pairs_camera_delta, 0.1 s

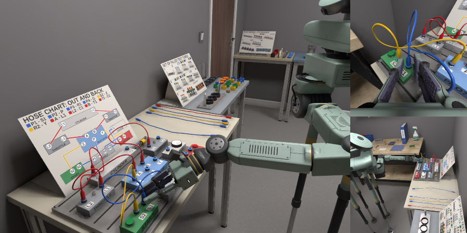R -77 230 731, -84 53 -6, -30 -38 88, 24. Base. Camera 579, -3 -92 -40

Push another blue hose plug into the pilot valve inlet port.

position x=+1 y=-1 z=+0
